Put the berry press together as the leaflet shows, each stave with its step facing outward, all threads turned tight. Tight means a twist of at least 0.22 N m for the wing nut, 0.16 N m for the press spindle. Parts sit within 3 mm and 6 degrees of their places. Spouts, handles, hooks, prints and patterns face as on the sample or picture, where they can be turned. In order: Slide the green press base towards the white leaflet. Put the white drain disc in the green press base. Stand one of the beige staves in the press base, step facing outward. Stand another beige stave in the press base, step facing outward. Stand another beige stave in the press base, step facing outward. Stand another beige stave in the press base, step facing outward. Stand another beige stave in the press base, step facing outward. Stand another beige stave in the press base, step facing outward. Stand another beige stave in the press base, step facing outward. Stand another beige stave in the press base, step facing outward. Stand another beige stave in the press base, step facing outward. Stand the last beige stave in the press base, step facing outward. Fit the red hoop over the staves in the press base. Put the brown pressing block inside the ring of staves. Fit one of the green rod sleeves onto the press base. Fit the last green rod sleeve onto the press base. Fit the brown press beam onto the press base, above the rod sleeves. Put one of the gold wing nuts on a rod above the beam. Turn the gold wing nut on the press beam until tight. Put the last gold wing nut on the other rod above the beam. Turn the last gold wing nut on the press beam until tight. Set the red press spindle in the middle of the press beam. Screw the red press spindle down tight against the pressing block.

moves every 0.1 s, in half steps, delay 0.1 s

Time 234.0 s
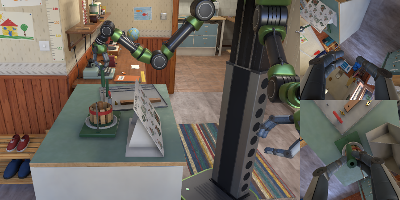C524 R429617643509600498593491466009t500487644i512511646m488514646e513605651 L580599412433564537513559420029t500524645i512477647m488477647e624587487

R501508504
R501512504
R501514504
R502500503 L500498507
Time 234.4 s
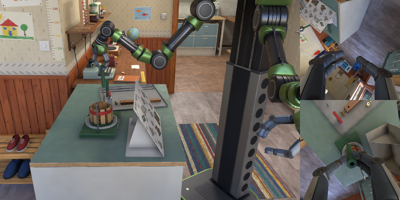C524 R429617643509600498594491466009t500487644i512511646m488514646e514606651 L580599412433564537513559420029t500524645i512477647m488477647e624587487

hold
R500502503
hold
hold
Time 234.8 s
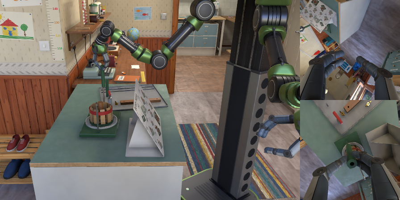C524 R428617643509600498593491466009t500487644i512511646m488514646e513605651 L580599412433564537513559420029t500524645i512477647m488477647e624587487

hold
R502496503
R501492504 L501500504
hold
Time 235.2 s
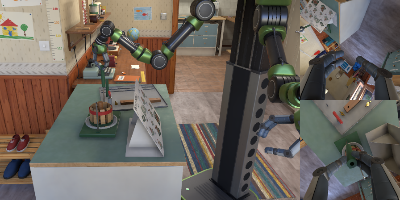C524 R429617643509600498593491466009t500487644i512511646m488514646e513605651 L580599412433564537513559420029t500524645i512477647m488477647e624587487

hold
hold
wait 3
R501500504498500501500
hold
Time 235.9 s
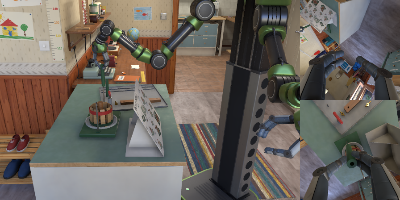C524 R429616643509600498593491466009t500487644i512511646m488514646e513605651 L580599412433564537513559420029t500524645i512477647m488477647e624587487

R501502504498500504500
R501504504
R502508503
R502512503
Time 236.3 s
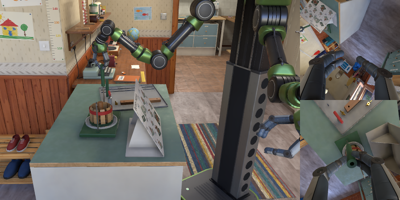C524 R428616643508600497594492466009t500487644i512511646m488514646e514606651 L580599412433564537513559420029t500524645i512477647m488477647e624587487

R502514503
R501514504
R501512504
hold
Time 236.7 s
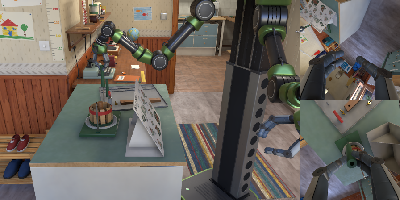C524 R429618643507600497594492466009t500487644i512511646m488514646e515606651 L580599412433564537513559420029t500524645i512477647m488477647e624587487

hold
hold
hold
R502508506497500500500
R500516507
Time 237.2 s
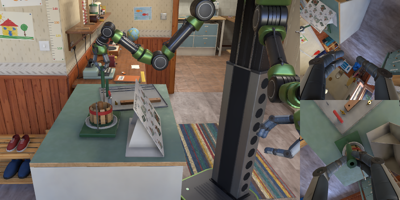C524 R429618643507600497594492466009t500487644i512511646m488514646e515607651 L580599412433564537513559420029t500524645i512477647m488477647e624587487

R496522508498500494500
R492524503501500492500
R495520496506500495500
R503514490508500501500t500523489
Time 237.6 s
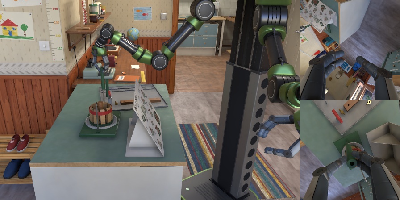C524 R428622643511599497593489466009t500487644i512511646m488514646e514606652 L580599412433564537513559420029t500524645i512477647m488477647e624587487

R511510494506500508500
R517506502500500513500
R512502513492500509500
R504502519488500501500
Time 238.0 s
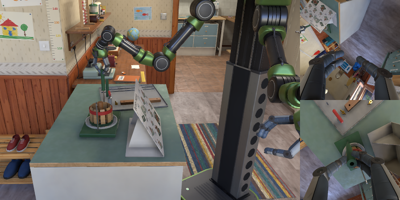C524 R429623642506600499594494466009t500486644i512511646m488513646e518609651 L580599412433564537513559420029t500524645i512477647m488477647e624587487

R492502516490500493500
R486504508496500488500
R492504499502500493500
R502502496506500501500
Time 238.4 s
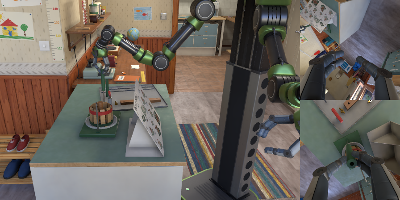C524 R428623644509599495593489466009t500486644i512511646m488513646e516608653 L580599412433564537513559420029t500524645i512477647m488477647e624587487

R508500497
hold
hold
hold
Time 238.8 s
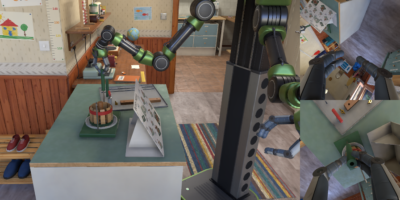C524 R429623643508600497594492466009t500486644i512511646m488513646e516608652 L580599412433564537513559420029t500524645i512477647m488477647e624587487

hold
hold
hold
R502516503
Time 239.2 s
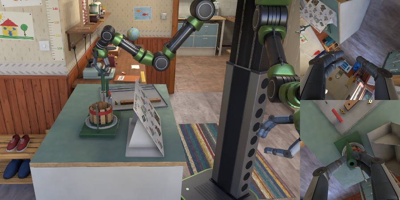C524 R428623643508600497594491466009t500486644i512511646m488513646e516608652 L580599412433564537513559420029t500524645i512477647m488477647e624587487

R502532503
R502556503
R500574503
R500586503
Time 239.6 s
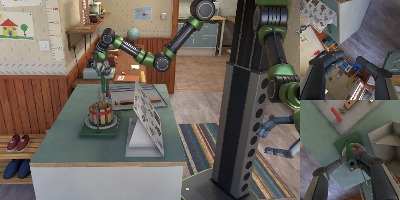C524 R429629643508600497594491466009t500486644i512511646m488513646e518609652 L580599412433564537513559420029t500524645i512477647m488477647e624587487

R500590503
R502590503
R502590503
R502590503
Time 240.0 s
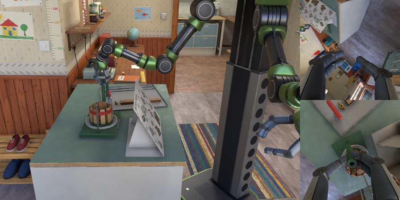C524 R428643643508600497594491466009t500486644i512511646m488513646e522612652 L580599412433564537513559420029t500524645i512477647m488477647e624587487

R501588502
R501576502
R501562502
R501542502
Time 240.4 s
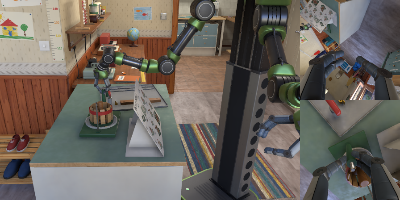C524 R428658643508600497594491466009t500486644i512511646m488513646e526614653 L580599412433564537513559420029t500524645i512477647m488477647e624587487

R501528502t500523489i500477487
hold
hold
hold
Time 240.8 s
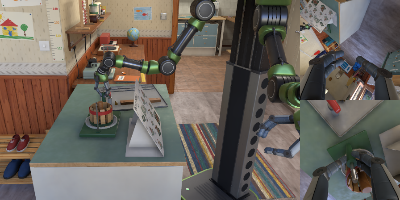C524 R428661643508600497594491466009t500486644i512511646m488513646e526615653 L580599412433564537513559420029t500524645i512477647m488477647e624587487

hold
R501504502500500500500t500518492i500482491m500484493
R501502502t500506498i500494498m500494498
Rt500499500i500501500m500501500
Rt500498500i500502500m500502500
R501496502t500497500i500503500m500503500
R502486503t500496500i500503500m500504500
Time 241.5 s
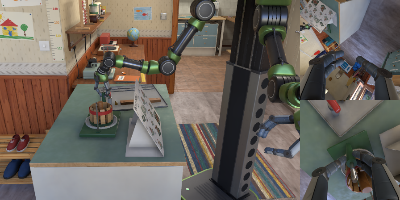C524 R428661643508600498594492466015t500483645i512514646m488516646e526615653 L580599412433564537513559420029t500524645i512477647m488477647e624587487

R502466503t500487500i500515500m500513500
R501448504t500487501i500515500
R501434504t500491501i500511500
R500428507
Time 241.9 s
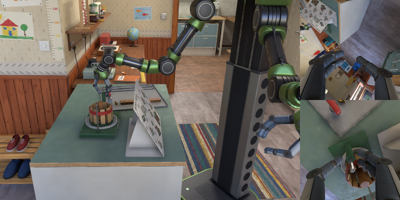C524 R428655643508600497594492466038t500472645i512527647m488526646e526614653 L580599412433564537513559420029t500524645i512477647m488477647e624587487

R500428520500504500500t500499500m500502501
R497430540500508500500
R494446572500514500500
R490464603500518500500
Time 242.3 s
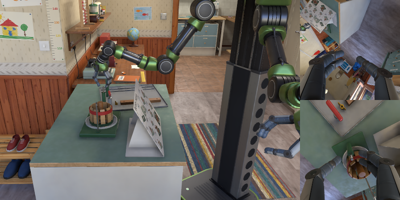C524 R428642648507600497592492462042t500470646i512529647m488529647e523612654 L580599412433564537513559420029t500524645i512477647m488477647e624587487

R489486626500522500500
R487500640500526500500
R488514644500526500500
R487522645500526500500
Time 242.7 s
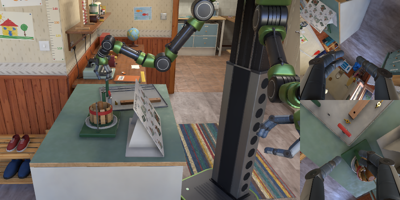C524 R426641668507600496586492450042t500470646i512529647m488529647e520611662 L580599412433564537513559420029t500524645i512477647m488477647e624587487

R487526642501526502500
R487530642501526502500
R487534642501526502500
R487536642501526502500
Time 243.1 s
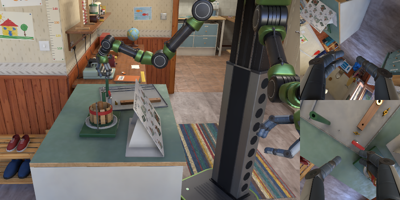C524 R423645691506600495578492438042t500470646i512529647m488529647e517608670 L580599412433564537513559420029t500524645i512477647m488477647e624587487

R487538642501526502500
R488542637501526502500
R488548621501524502500
R492550599501520502500
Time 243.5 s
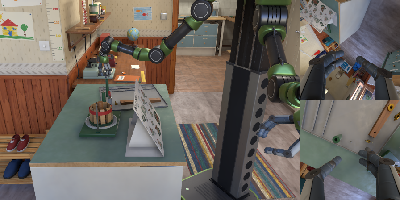C524 R421652713505600494568492427042t500470646i512529647m488529647e513602680 L580599412433564537513559420029t500524645i512477647m488477647e624587487

R495544566
R499534538500506500500
R500522517
R500512507
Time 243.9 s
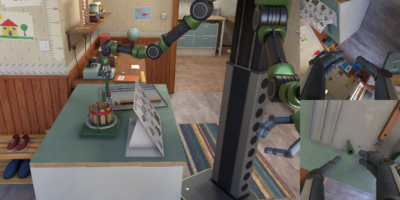C524 R420658722505600494564492424042t500470646i512529647m488529647e510599684 L580599412433564537513559420029t500524645i512477647m488477647e624587487

R501506504
hold
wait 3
R500504503
hold
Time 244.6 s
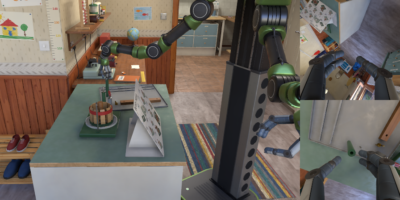C524 R420658722505600494564493424042t500470646i512529647m488529647e510598684 L580599412433564537513559420029t500524645i512477647m488477647e624587487

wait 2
R504506502t500504500i500496500m500495500
R508510504t500505500i500495500m500494500
R511518504501502502500t500505500i500495500m500494500
R512526506t500505500i500495500m500494500
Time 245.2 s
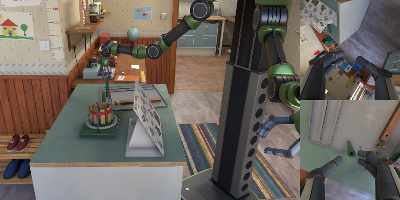C524 R421659722505600495564493424033t500474645i512525647m488524647e511599684 L580599412433564537513559420029t500524645i512477647m488477647e624587487

R509532506t500505500i500495500m500494500
R506536505t500505500i500495500m500494500
R502532503t500505500i500495500m500494500
R502524503t500505500i500495500m500494500
